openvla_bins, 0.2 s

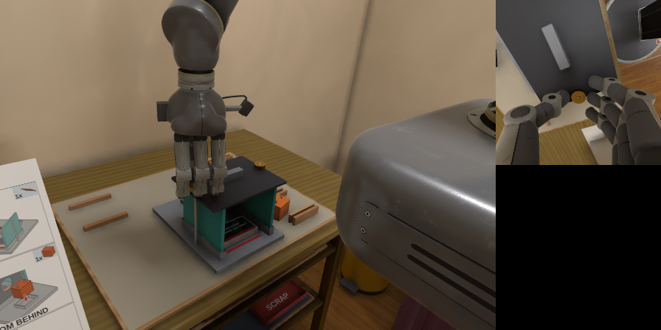R -98 27 652, -7 89 46, 29 46 -84, 28, tips 0 -27 176, 30 24 178, 0 25 178, -30 24 178. Base. Camera 504, 7 -89 -45

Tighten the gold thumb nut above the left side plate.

128 128 128 128 128 128 43 128 130 128 128 126 128 128 126 128 128 126 128 128 128 128
